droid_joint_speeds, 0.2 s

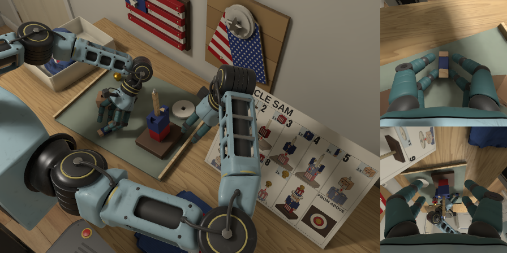R joints 80 86 -69 117 -69 86 42, 402 -298 240, 6 37 -93, -99 17 0, 76, tips 19 -46 131, 19 46 131, -19 46 131, -19 -47 131. L joints 80 -1 -112 56 -61 102 124, 368 38 48, -64 25 -72, 36 93 0, 29, tips 19 23 131, 19 -23 131, -19 -17 132, -19 17 132. Torso joints 699. Base. Camera -70 -560 935, 51 32 -80, 53 -85 -1

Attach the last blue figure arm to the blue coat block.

[0.00, 0.00, 0.00, 0.00, 0.00, 0.00, 0.00, 0.32, 0.000, 0.000, 0.000, 0.000, 0.000, 0.000, 0.000, 0.000, 0.000, 0.000, 0.000, 0.000, 0.40, 0.37, 0.00, 1.16, -0.45, -0.55, 0.06, 0.74, 0.000, 0.000, 0.000, 0.000, 0.000, 0.000, 0.000, 0.000, 0.000, 0.000, 0.000, 0.000, 0.000, 0.000, 0.000, 0.00]
